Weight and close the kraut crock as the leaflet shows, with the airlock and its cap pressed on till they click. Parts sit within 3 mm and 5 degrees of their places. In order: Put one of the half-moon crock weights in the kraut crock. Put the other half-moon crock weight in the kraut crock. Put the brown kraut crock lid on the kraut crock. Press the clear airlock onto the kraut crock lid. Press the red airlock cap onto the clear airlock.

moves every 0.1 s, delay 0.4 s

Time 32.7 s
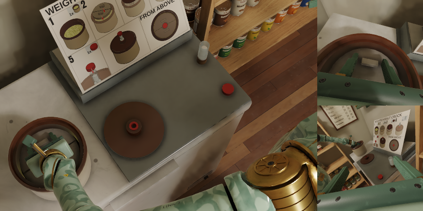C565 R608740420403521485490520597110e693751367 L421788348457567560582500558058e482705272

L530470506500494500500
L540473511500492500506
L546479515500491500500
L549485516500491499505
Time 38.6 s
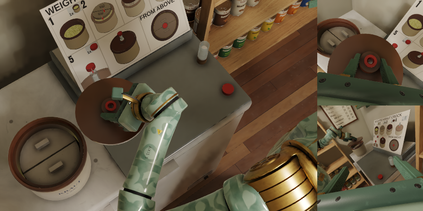C565 R608740420403521485490520597110e693751367 L469752359435569531543500590048e489722272

L467526473
L471526476
L476524479
L484517484
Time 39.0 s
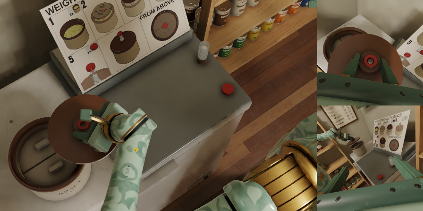C565 R608740420403521485490520597110e693751367 L453756347434568532543499590048e486703259

L490509490
L496503495
hold
hold
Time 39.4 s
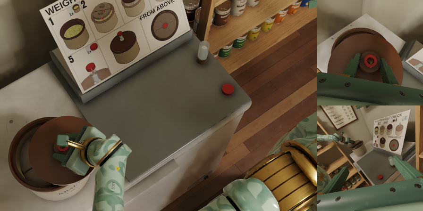C565 R608740420403521485490520597110e693751367 L440768337435569532543499590048e486698256

L496498502
L490499506
L482500510
L477501511
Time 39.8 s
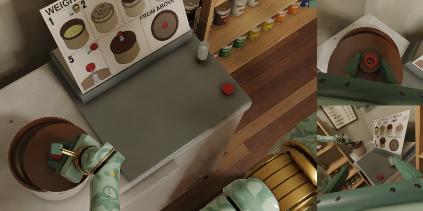C565 R608740420403521485490520597110e693751367 L437771334434569531542500591048e486698255

L482505508
L491508505
L497508501
L501506500
